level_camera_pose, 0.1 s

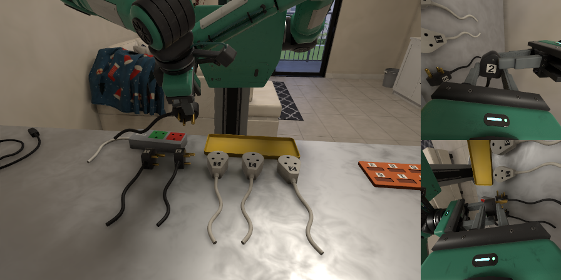R -48 192 500, 9 84 53, -1 53 -85, 25. L -66 213 524, 2 53 -85, -35 -79 -50, 49. Camera 409, 0 50 87, 100 1 0
R488548375509584553499553415025 L484553381502553415465421450049

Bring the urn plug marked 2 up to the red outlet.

R488548375509584553499553415042 L484553381502553415464421450040
